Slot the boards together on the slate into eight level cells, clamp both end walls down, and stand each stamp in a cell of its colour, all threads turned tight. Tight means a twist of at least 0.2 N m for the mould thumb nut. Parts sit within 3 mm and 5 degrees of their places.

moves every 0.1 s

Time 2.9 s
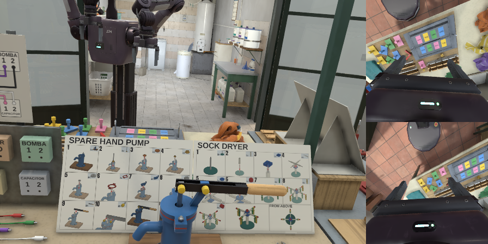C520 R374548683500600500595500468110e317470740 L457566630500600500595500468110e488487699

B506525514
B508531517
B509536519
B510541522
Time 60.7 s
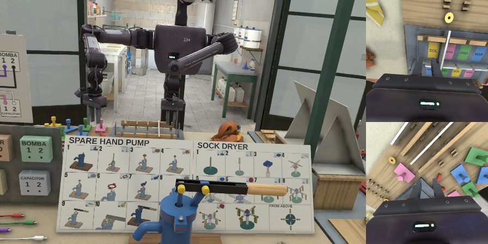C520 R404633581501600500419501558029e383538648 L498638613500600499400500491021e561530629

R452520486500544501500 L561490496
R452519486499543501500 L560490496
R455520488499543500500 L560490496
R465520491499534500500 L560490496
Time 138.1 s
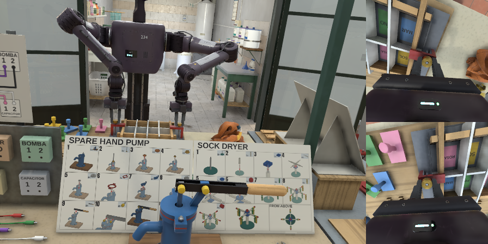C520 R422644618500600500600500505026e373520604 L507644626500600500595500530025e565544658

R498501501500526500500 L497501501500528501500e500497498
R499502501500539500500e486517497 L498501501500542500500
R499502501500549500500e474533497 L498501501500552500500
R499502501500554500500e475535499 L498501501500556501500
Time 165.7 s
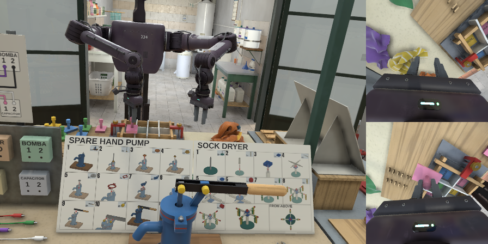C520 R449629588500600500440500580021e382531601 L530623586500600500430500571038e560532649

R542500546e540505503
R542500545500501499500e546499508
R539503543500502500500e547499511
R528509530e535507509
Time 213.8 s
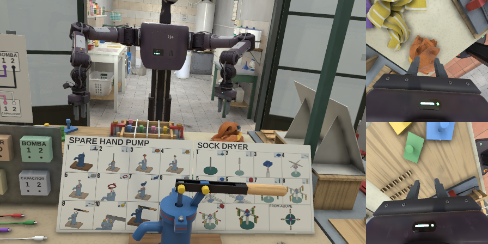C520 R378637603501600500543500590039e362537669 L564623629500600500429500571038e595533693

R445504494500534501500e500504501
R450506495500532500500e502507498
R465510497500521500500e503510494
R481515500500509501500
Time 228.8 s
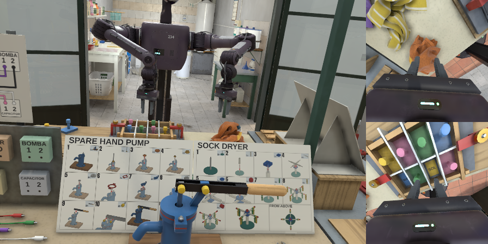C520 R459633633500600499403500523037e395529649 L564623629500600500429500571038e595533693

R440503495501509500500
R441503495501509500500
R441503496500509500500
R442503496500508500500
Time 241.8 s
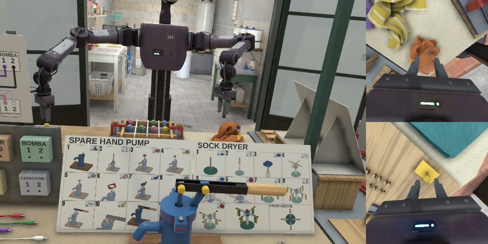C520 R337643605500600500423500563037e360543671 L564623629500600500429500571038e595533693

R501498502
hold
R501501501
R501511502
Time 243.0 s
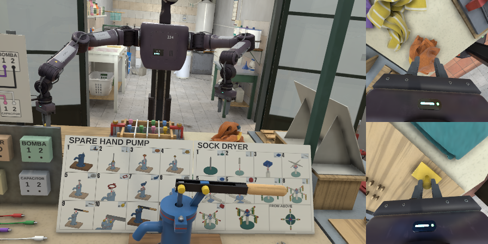C520 R337654606500600500423500563021e363549668 L564623629500600500429500571038e595533693

R501497501
R505486502
R512475505
R528472510
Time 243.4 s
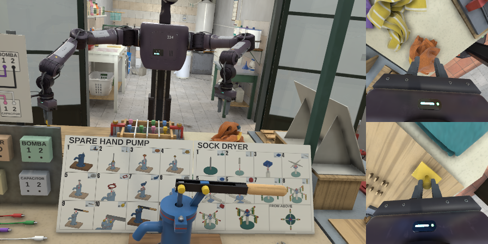C520 R340647606500600500423500564021e360546671 L564623629500600500429500571038e595533693

R544475514
R552478515
R555481516
R555482516e497492504
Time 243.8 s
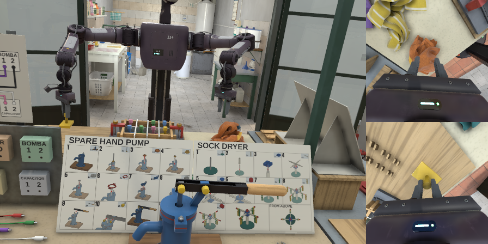C520 R363638612500600499423500563021e354541680 L564623629500600500429500571038e595533693

R555482515
R555482515
R554483517
R554482516
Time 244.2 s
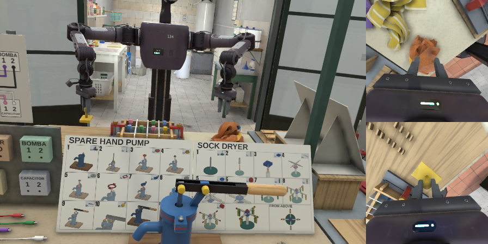C520 R388630617500600500423500563021e354538680 L564623629500600500429500571038e595532693

R554482515e514489483
R555482515e518484479
R554482516e521481478
R554483516e524479477
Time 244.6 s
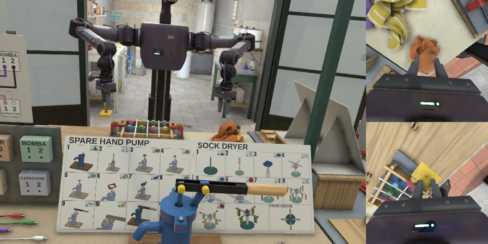C520 R409624622500600500423500563021e360532672 L564623629500600500429500571038e595533693

R554483516e529478476
R553482516e533479476
R554482516e537478477
R554482516e538482479
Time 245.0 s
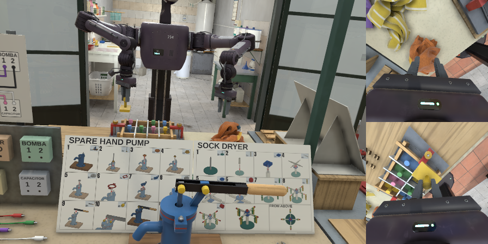C520 R436615628500600500423500563021e373522662 L564623629500600500429500571038e595533693

R552485515e539489480
R547499514
R538516512
R521535507
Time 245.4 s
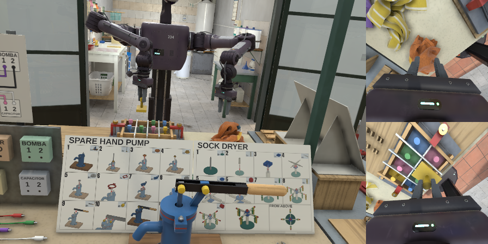C520 R456618633500600500423500563021e388521653 L564623629500600500429500571038e595533693

R506547502
R498542500
R497529501
R498514501499500500500
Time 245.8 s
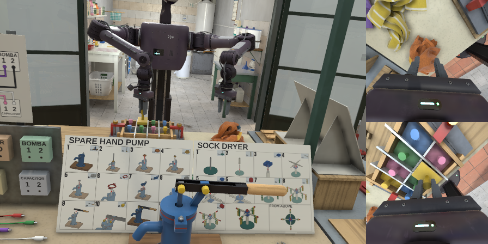C520 R456633632500600500423500563021e392531649 L564623629500600500429500571038e595533693

hold
hold
hold
R497500501
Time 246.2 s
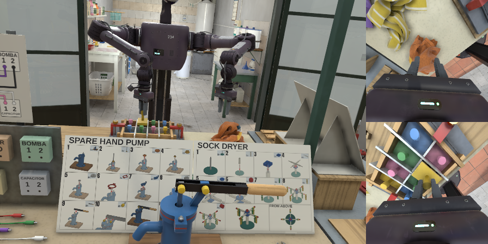C520 R456635633500600500423500563021e392531649 L564623629500600500429500571038e595533693

R497502501
R498503501
R499504501
R499506501
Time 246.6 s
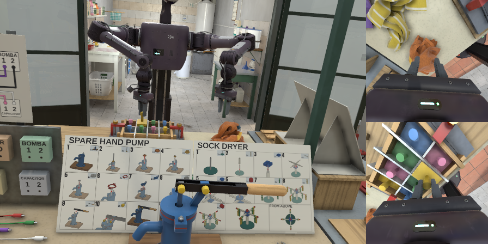C520 R456637633500600500423500564021e392532649 L564623629500600500429500571038e595533693

R499506501
R499503501
hold
hold
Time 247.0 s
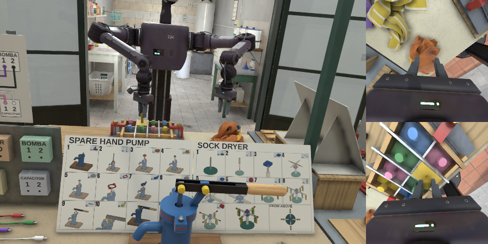C520 R456638632500600500423500563021e393533649 L564623629500600500429500571038e595533693

R499507501
R499515501
R498517501
R499515501
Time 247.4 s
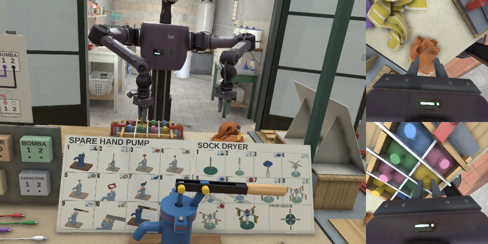C520 R456644632500600500423500563021e394536648 L564623629500600500429500571038e595533693

R499511501
R499507501
R499504501
R499503501500500500515
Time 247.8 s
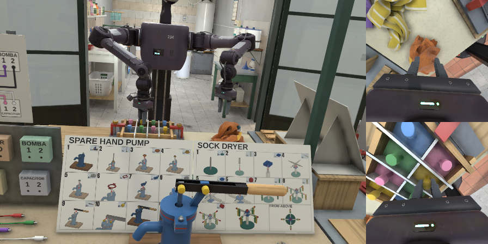C520 R456647632500600500423500564021e394539648 L564623629500600500429500571038e595533693

hold
hold
hold
R499497501
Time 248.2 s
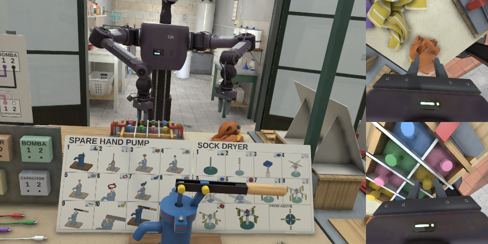C520 R456648632500600500423500564036e395539648 L564623629500600500429500571038e595533693

R498484501
R495471499
R480466493
R463468487
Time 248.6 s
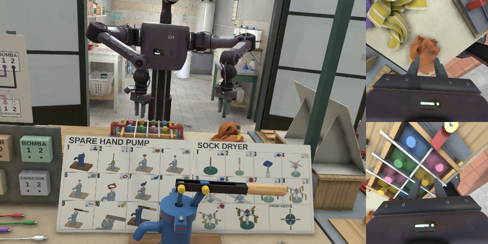C520 R450636630500600500423500564036e389533650 L564623629500600500429500571038e595533693

R451475482
R444483479e463488521
R444487478e468490521
R445487478e471494521
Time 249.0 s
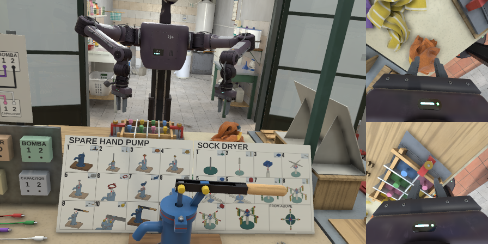C520 R426628621500600500423500563036e373528660 L564623629500600500429500571038e595533693

R445486479e477495519
R448487480
R459490484
R471493490
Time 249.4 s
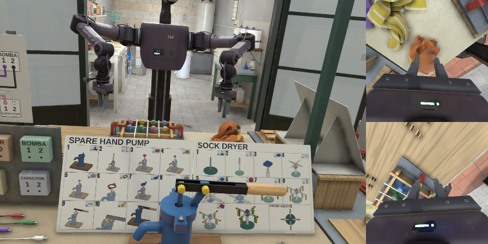C520 R405623614500600500423500563036e364526669 L564623629500600500429500571038e595533693

R485496495
hold
hold
hold
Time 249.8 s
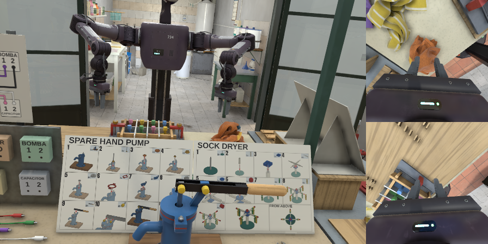C520 R403623613500600500423500563036e363526670 L564623629500600500429500571038e595533693

R500499502
hold
hold
hold
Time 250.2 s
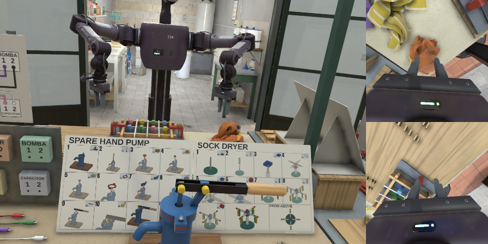C520 R403623614500600500423500564036e363526670 L564623629500600500429500571038e595533693

hold
hold
hold
hold
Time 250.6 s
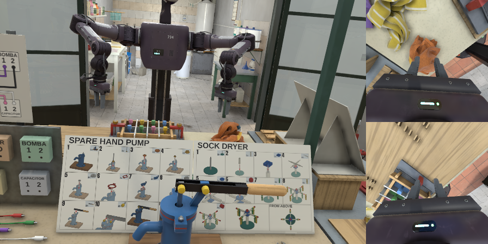C520 R403623613500600500423500564036e363526670 L564623629500600500429500571038e595533693

done
